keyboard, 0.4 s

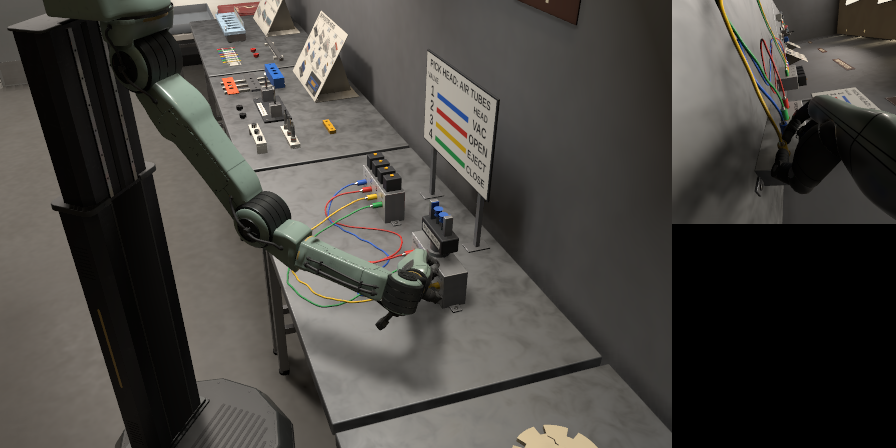R 199 933 1202, 63 68 38, -27 -26 93, 2, tips 24 40 129, 27 69 131, 8 54 76, -14 52 68. Base. Camera 1862, -2 53 85, 100 4 0

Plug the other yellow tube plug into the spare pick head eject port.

> a4 s2 z2 thumb -1 -12 5 index 0 11 5 B 0 0 0.1
